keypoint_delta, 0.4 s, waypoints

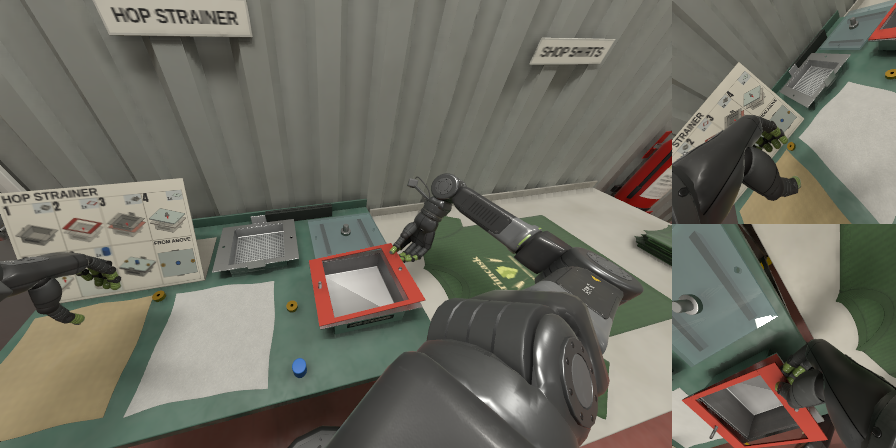R 171 470 443, -78 39 -49, 32 92 22, 0, tips 15 42 123, 21 54 126, 2 53 125, -13 53 122, -27 51 108. L -439 376 227, 0 100 0, -11 0 -99, 53, tips 15 -13 124, 21 -81 125, 4 -81 125, -12 -82 122, -27 -84 109. Base. Head -43 39. Camera 568, 1 64 77, 100 -1 0

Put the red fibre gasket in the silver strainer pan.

R507501502501499500501499500t501508498i500494498m501497499r500498499l500500500 L500500499501500496500499506t500500500i500501500m500500500r500500500l500500500 B500500500 E500500
